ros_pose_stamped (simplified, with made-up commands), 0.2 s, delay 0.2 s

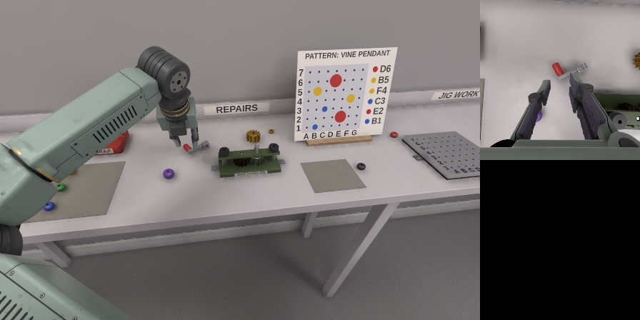R 758 147 70, 41 5 -91, 16 -99 1, 34. Camera 240 -1 445, 76 0 -66, -1 -100 0
pose: {position: {x: 0.7576, y: 0.1467, z: 0.0695}, orientation: {x: -0.974, y: -0.079, z: -0.211, w: 0.011}}
gripper: {position: 0.0340}

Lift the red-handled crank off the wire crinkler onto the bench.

pose: {position: {x: 0.7962, y: 0.1621, z: 0.0686}, orientation: {x: -0.962, y: -0.270, z: -0.025, w: 0.006}}
